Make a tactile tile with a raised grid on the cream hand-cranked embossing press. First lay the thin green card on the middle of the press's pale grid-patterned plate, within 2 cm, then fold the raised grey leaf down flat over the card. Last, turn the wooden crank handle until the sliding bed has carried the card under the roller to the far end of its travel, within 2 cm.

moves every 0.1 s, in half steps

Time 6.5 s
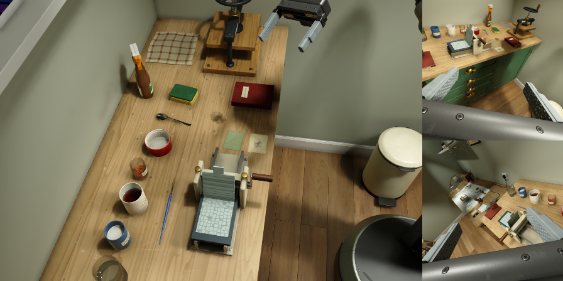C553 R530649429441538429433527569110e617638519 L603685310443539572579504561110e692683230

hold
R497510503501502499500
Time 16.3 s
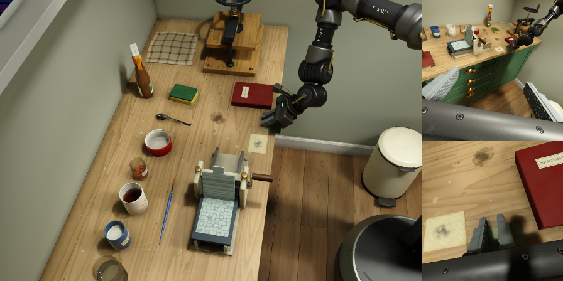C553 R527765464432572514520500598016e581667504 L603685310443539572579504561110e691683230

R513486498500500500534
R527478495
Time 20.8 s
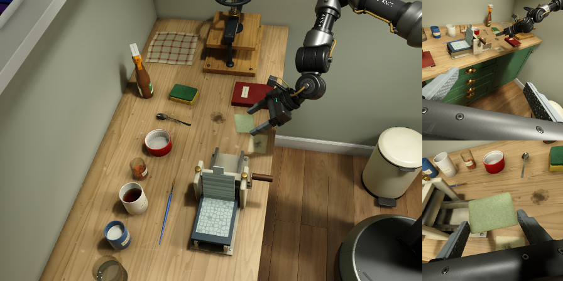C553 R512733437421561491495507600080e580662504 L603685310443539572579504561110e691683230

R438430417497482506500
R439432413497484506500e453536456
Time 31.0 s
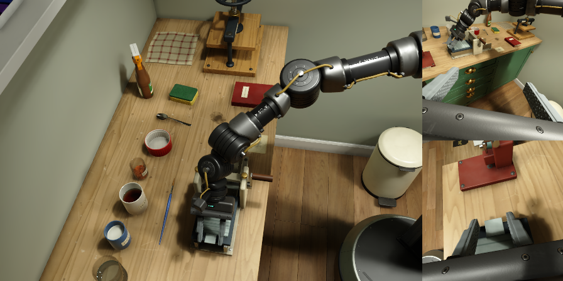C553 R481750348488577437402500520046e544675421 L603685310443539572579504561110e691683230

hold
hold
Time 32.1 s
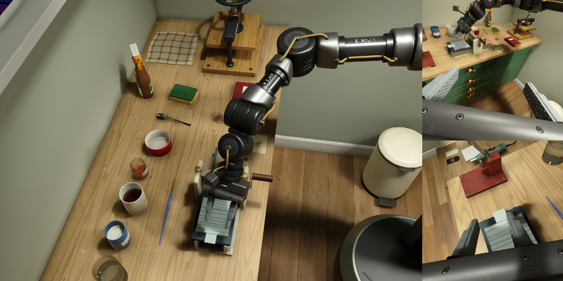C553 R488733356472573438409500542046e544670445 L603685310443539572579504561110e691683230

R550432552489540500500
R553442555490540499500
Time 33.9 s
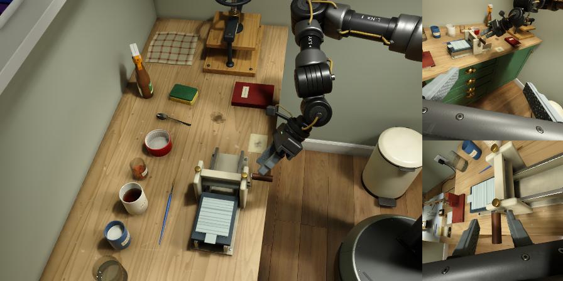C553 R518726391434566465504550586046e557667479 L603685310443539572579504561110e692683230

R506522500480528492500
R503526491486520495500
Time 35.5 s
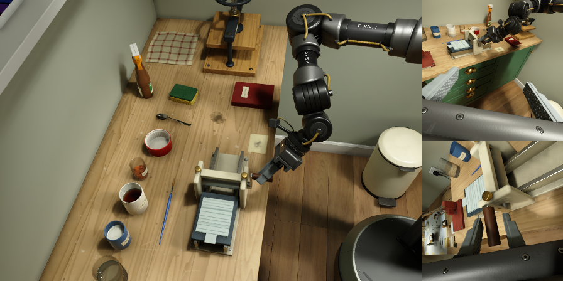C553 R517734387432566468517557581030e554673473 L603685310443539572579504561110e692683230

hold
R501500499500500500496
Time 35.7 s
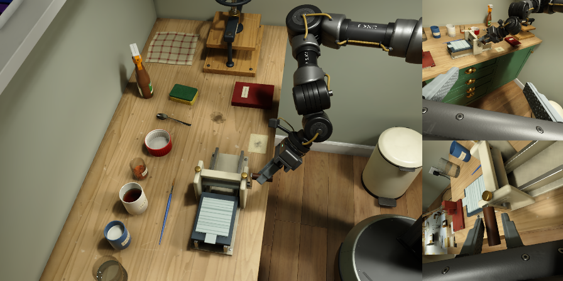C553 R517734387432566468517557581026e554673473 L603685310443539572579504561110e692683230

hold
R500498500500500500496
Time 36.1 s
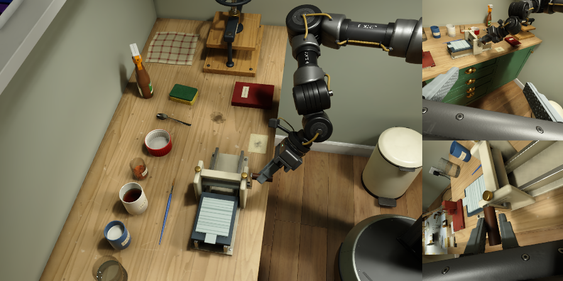C553 R517734387432566468517557581019e554673473 L603685310443539572579504561110e692683230

hold
R501502501500500500496
hold
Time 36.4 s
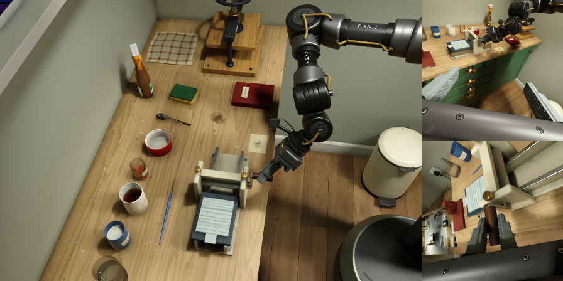C553 R517734387432565468516557580019e554673473 L603685310443539572579504561110e692683230

hold
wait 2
R505502515
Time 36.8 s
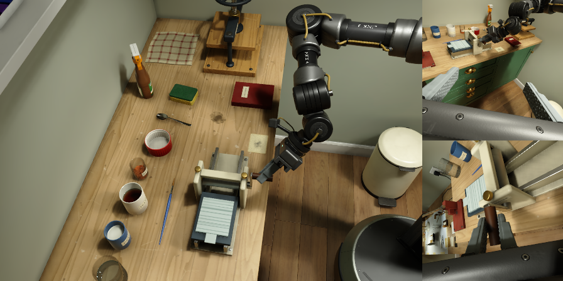C553 R517734387432565467516557580019e554673473 L603685310443539572579504561110e692683230

R507504531
R510514551
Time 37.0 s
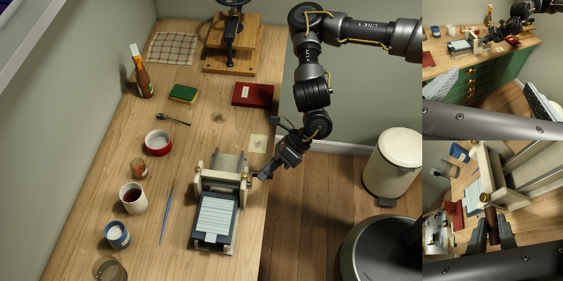C553 R518734390432565467516557580019e556673476 L603685309443539572579503561110e692683230

R512526558
R513546556
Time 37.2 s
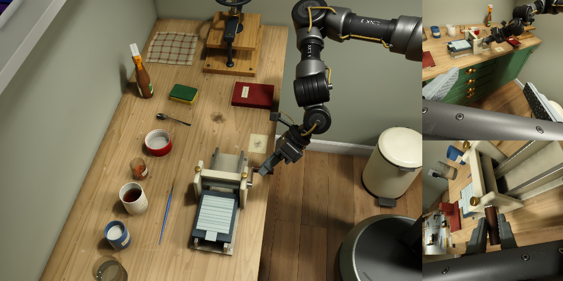C553 R519736396432565467516557580019e560673482 L603685310443539572579504561110e692683230

R511562546
R507576528e520522519
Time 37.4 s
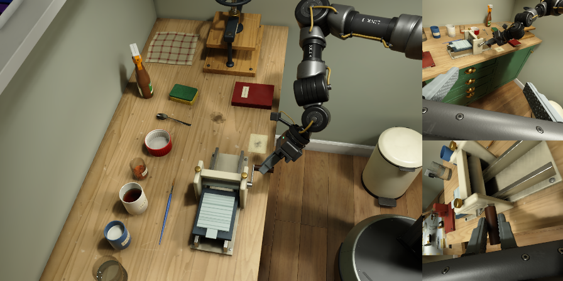C553 R520743400432565467516557580019e563675486 L603685310443539572579504561110e691683230

R500580508
R495582485
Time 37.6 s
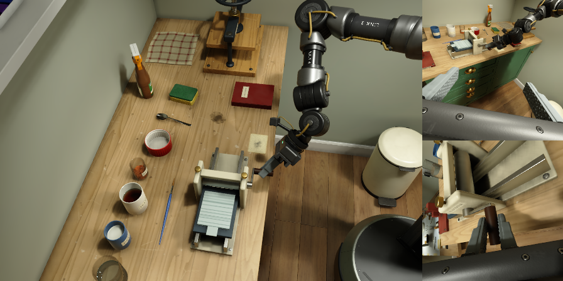C553 R520750400432565467516558580019e564677487 L603685310443539572579504561110e691683230

R492578465
R488568445
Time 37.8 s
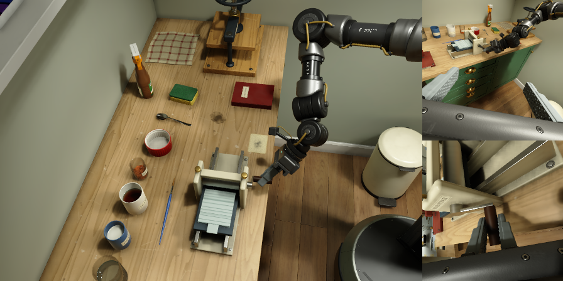C553 R519757396431565467516557580019e563682483 L603685310443539572579504561110e692683230

R485554431
R484532424
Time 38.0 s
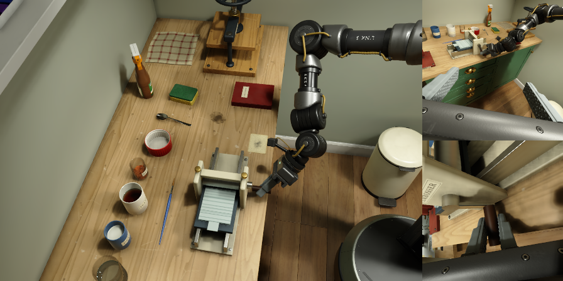C553 R518762389431565468516557580019e560688476 L603685310443539572579504561110e692683230

R483510421
R485486425
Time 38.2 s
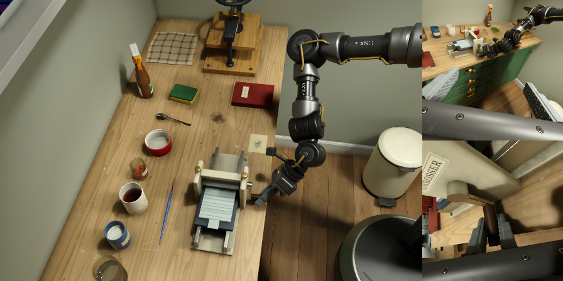C553 R516762382431565468516557581019e558691470 L603685310443539572579504561110e691683230

R485464431
R488442445e473482456
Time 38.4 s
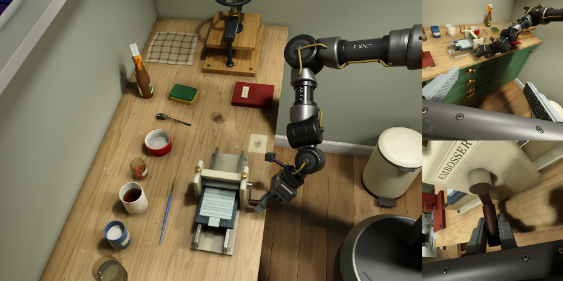C553 R515759376432566467516557581019e555691465 L602685310443539572579504561110e691683230

R492426462
R497416486
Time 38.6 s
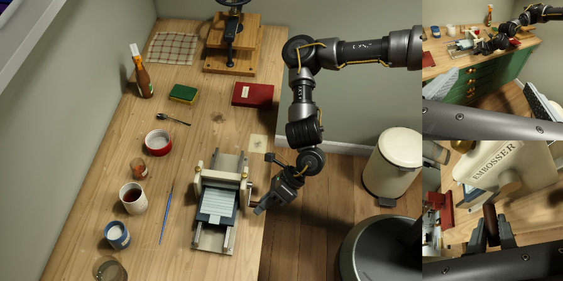C553 R514752372432566467516557581019e553689461 L603685309443539572579504561110e692683230

R502414507
R507418531
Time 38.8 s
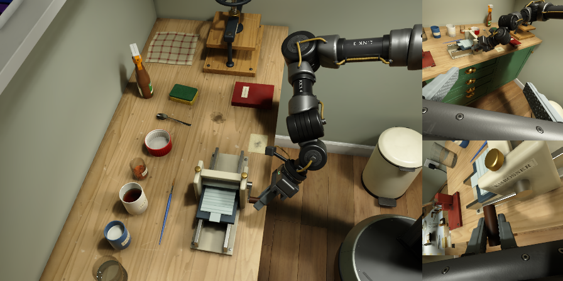C553 R515744373432566468516557581019e552686461 L603685309443539572579504561110e692683230

R511426549
R513440568
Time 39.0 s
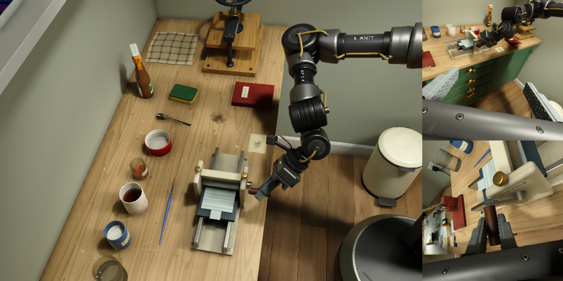C553 R516737378432566468516557581019e552681464 L603685309443539572579503561110e692683230

R517460579
R517484582 L503498503
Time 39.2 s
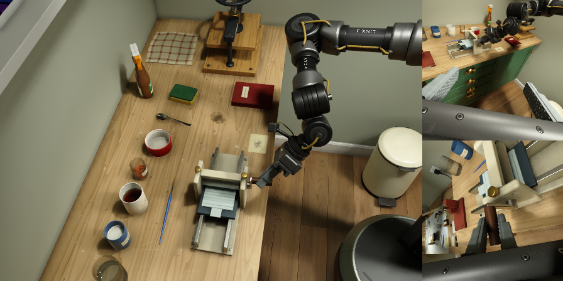C553 R517734386432565467516557580019e554678471 L603685309443539572579504561110e691683230

R517508582
R515532572
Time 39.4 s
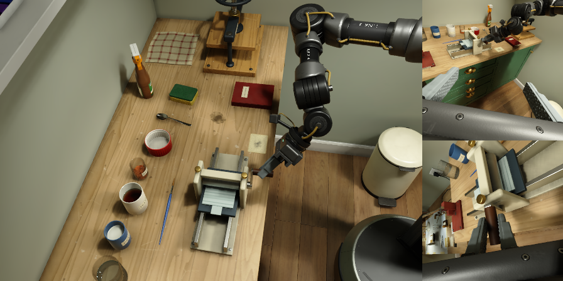C553 R519735393432565467516557580019e558676479 L603685310443539572579504561110e692683230

R513552562
R508570544
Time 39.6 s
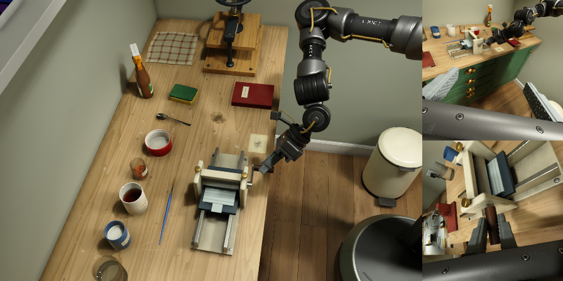C553 R520740398432565467516557580019e563677485 L603685310443539572579504561110e692683230

R504578525
R500582503
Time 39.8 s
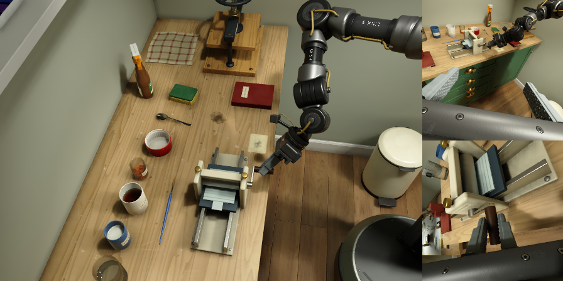C553 R520747400432565467516557580019e566679488 L603685310443539572579504561110e692683230

R495582482e492546473
R492578459
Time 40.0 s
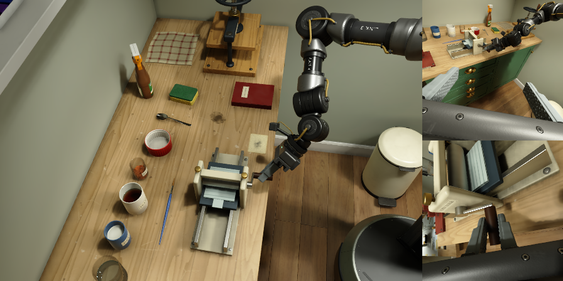C553 R520754398431565467516558580019e566683486 L603685310443539572579504561110e692683230

R488568442
R485550428
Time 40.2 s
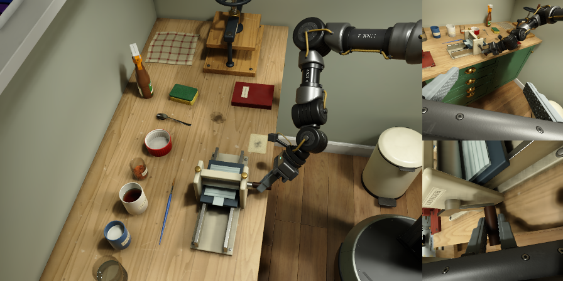C553 R518760392431565467516557580019e564689481 L603685310443539572579504561110e692683230

R483532421
R485506423
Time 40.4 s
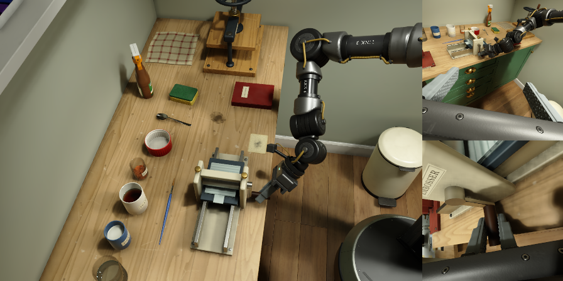C553 R517762384431565468516557580019e561693474 L603685310443539572579504561110e692683230

R485486428
R487460435
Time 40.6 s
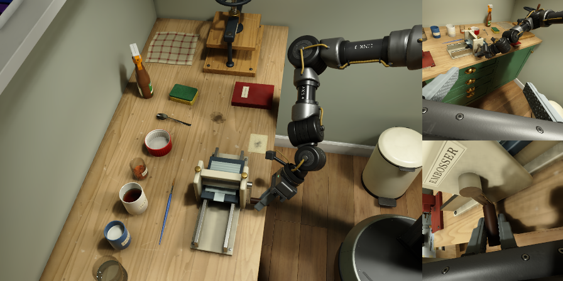C553 R516761378432566468516557581019e559695468 L603685310443539572579504561110e692683230

R490442447 L500500500
R493424466
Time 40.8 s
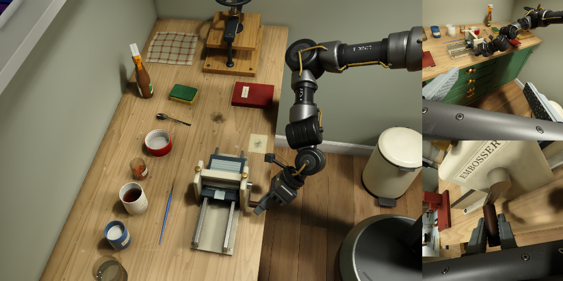C553 R514755373432566468516557581019e557695464 L603685310443539572579504561110e692683230

R498416487
R502416513
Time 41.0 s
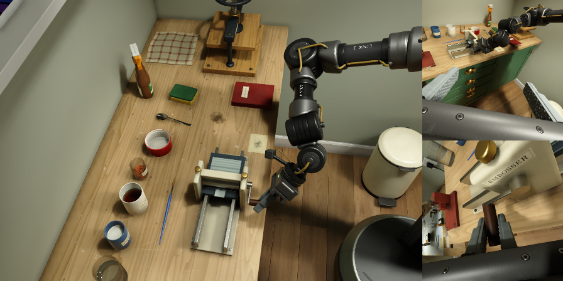C553 R514747372432566467516557581019e555693462 L603685310443539572579504561110e691683230

R507420534
R510434551
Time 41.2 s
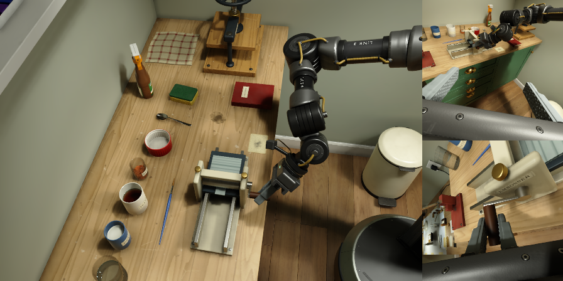C553 R515740376432566468516557581019e554689463 L603685309443539572579503561110e692683230

R510450559e506454547
R512468558 L501498501
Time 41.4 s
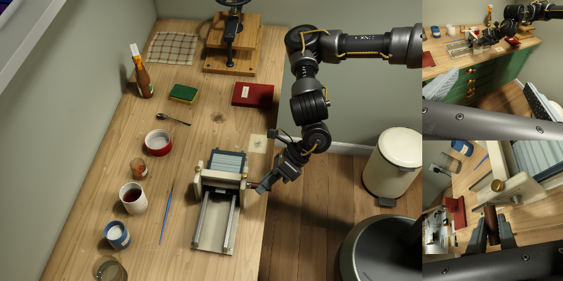C553 R516735381432566467516557580019e554685467 L603685309443539572579504561110e691683230

R510482548
R505492530
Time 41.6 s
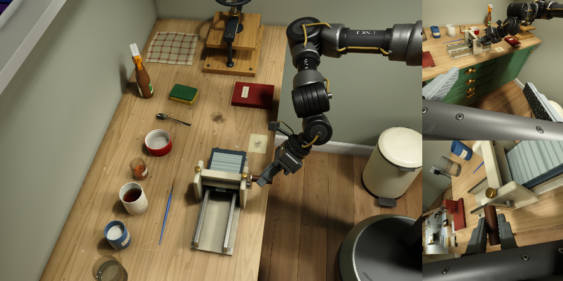C553 R517734386432566467516557580019e556682472 L603685310443539572579504561110e692683230

hold
R500500503
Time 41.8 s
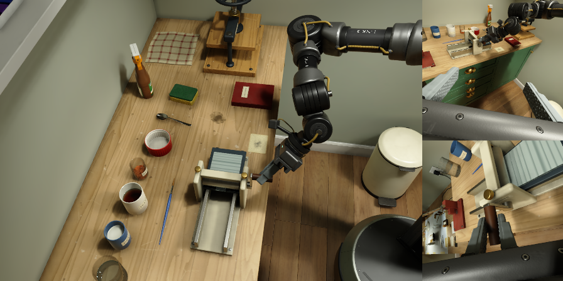C553 R517734386432566467516557580019e556682473 L603685310443539572579504561110e692683230

L500500500
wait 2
R499500501500500500536
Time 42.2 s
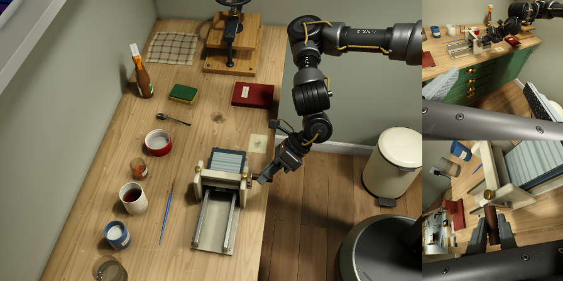C553 R517734386432566467516557581019e556682473 L603685310443539572579504561110e692683230

hold
hold
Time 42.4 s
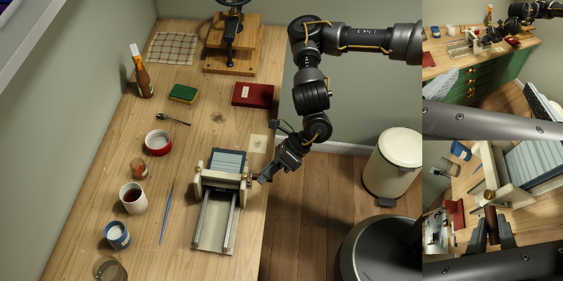C553 R517734386432566467516557581025e556682473 L603685310443539572579504561110e692683230

hold
hold
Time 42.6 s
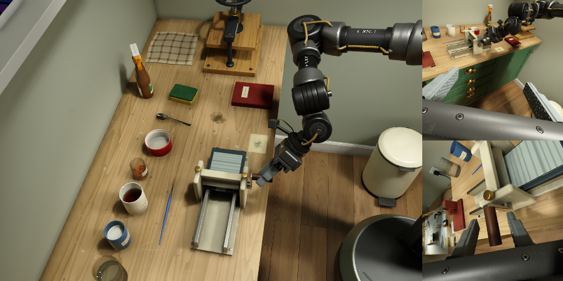C553 R517734387432566468516557581054e556682473 L603685310443539572579504561110e692683230

hold
hold
hold
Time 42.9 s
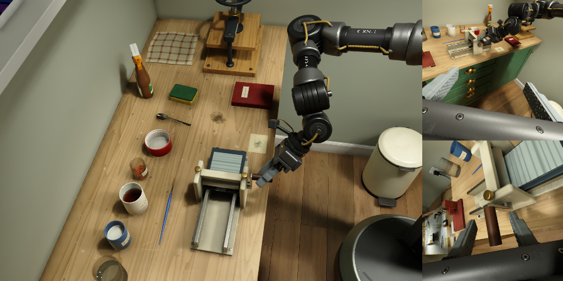C553 R517734387432566468516557581055e556682473 L603685310443539572579504561110e691683230

R502492504500500500504
R505480513
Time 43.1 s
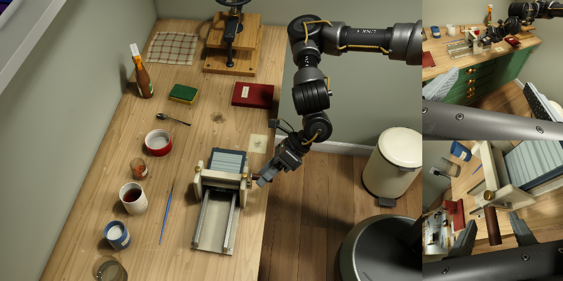C553 R517733387432566468517557580055e556681473 L603685310443539572579504561110e692683230

R511460527500500500513
R518442539
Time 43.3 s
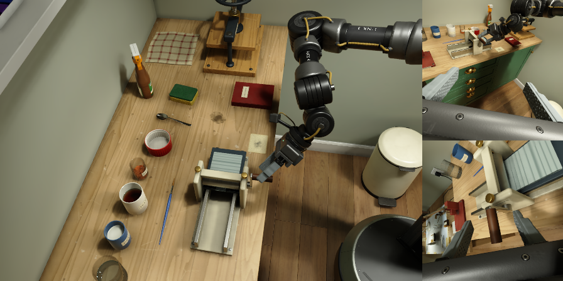C553 R518729390432566467516557581068e556679475 L603685310443539572579504561110e692683230

R528428549500500500508
R538426550e504432523
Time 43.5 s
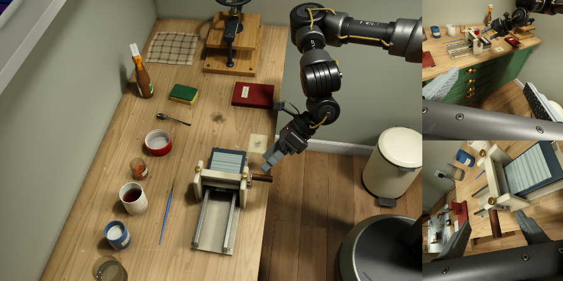C553 R521722395432565467516557580076e557674478 L603685310443539572579504561110e692683230

R541438544501500501504e502430516
R536454531e497440509
